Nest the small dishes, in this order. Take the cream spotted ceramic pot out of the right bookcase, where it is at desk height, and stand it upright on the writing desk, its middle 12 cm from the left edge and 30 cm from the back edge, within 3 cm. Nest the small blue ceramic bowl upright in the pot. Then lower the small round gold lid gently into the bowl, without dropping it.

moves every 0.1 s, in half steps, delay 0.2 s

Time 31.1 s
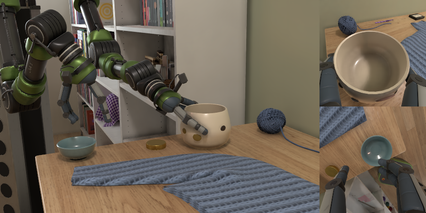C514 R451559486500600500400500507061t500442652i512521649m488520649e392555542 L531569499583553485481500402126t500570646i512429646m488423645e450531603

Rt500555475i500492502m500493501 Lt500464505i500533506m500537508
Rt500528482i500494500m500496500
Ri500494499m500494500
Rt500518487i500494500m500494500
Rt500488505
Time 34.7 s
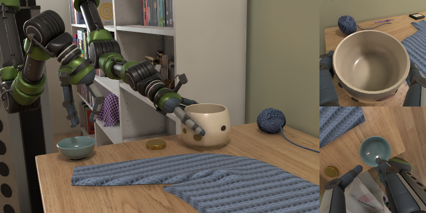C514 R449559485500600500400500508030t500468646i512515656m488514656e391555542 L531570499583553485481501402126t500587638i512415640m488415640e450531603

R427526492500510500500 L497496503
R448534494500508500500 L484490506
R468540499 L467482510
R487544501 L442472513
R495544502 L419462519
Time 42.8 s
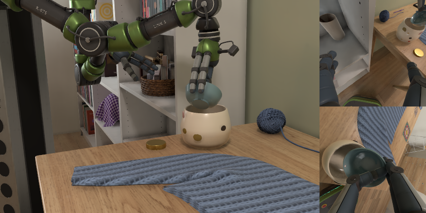C514 R529546495476578442464438431000t500520628i512530657m488531657e454513539 L489546571572565475468500405126t500587639i512415640m488415640e421558665

R504540511
R502536510
R502530510503500499500
R502526510505500498500
R502522510510500493500
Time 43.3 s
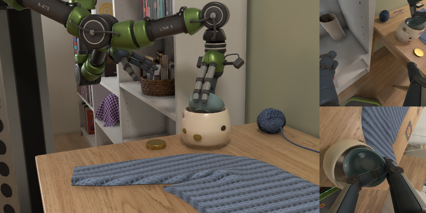C514 R531554496472577442466436431000t500520628i512530657m488531657e457507539 L489546571572565475468500405126t500587639i512415640m488415640e421558665

R502520510515500491500
R501518507521500487500
R500514504525500487500
R497514501531500485500
R496516498531500485500
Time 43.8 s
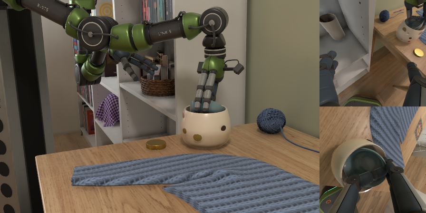C514 R532559498476583449464444426000t500520628i512530657m488531657e456509538 L489546571572565475468500405126t500587639i512415640m488415640e421558665

R495520496531500483500
R494524493531500485500
R495528496531500485500
R495532496531500485500
R495532498528500486500
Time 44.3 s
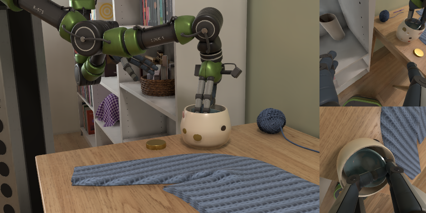C514 R532563498485594468459465416000t500520628i512530657m488531657e453512533 L489546571572565475468500405126t500587639i512415640m488415640e421558665

R495530496525500487500
R495528496523500488500
R495524496520500489500
R496520498518500488500
R496514498517500490500
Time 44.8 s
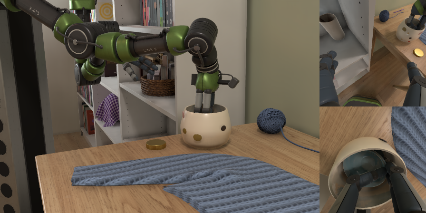C514 R531570497493599486457484411000t500520628i512530657m488531657e450513527 L489546571572565475468500405126t500587639i512415640m488415640e421558665

hold
hold
hold
hold
Rt500494505i500499500m500499500
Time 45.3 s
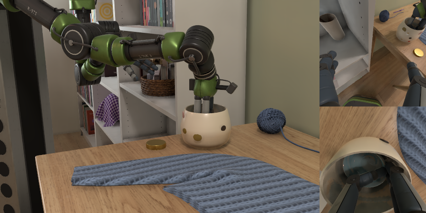C514 R531573497498600495456495410000t500520628i512530657m488531657e448513524 L489546571572565475468500405126t500587639i512415640m488415640e421558665

Rt500475517
Rt500471518
Rt500469515
R497500501t500486505i500501500m500501500
Rt500498500
Rt500504498
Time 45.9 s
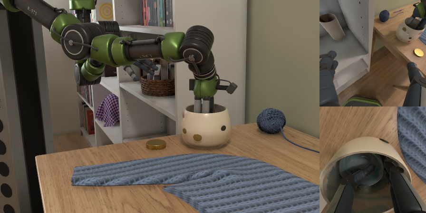C514 R531573497498600495456495410020t500493646i512530657m488530657e448513524 L489546571572565475468500405126t500587639i512415640m488415640e421558665

Rt500504498
hold
hold
R498486504
R498474504
R499462502
